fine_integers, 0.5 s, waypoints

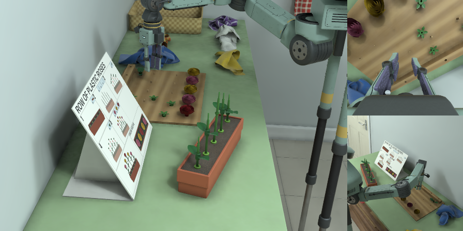R 789 -98 116, 0 0 -100, 62 79 0, 33. Base. Camera 603 1712 806, 5 -89 -44, -100 -7 3
78910,-9816,11577,-10250,-29670,-64,3274,0,0,0

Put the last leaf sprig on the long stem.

83249,-21333,9110,-18526,-25388,49,3274,-7,1,0
